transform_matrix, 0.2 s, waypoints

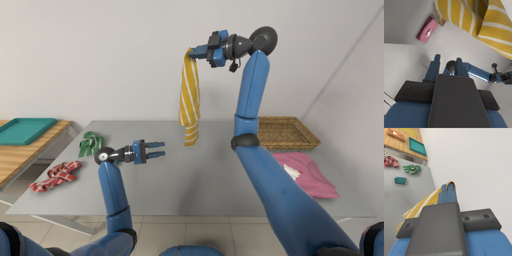R 647 -6 1489, 49 84 -21, 67 -21 71, 2. L 491 139 1131, 32 -93 -18, 45 -2 89, 36. Base. Head 0 42. Camera 114 0 1601, 74 0 -67, 0 -100 0
right matrix: -0.554 0.672 0.492 0.647 0.492 -0.213 0.844 -0.006 0.672 0.710 -0.213 1.489; gripper: 0.002
left matrix: 0.833 0.455 0.315 0.491 0.362 -0.016 -0.932 0.139 -0.419 0.890 -0.178 1.131; gripper: 0.036
base: 0.000 0.000 0.000
head: 0.000 0.734

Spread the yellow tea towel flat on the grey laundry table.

right matrix: -0.341 0.727 0.596 0.677 0.537 -0.370 0.758 0.004 0.772 0.579 -0.264 1.479; gripper: 0.000
left matrix: 0.866 0.239 0.439 0.489 0.480 -0.150 -0.864 0.143 -0.141 0.959 -0.244 1.115
head: 0.000 0.736
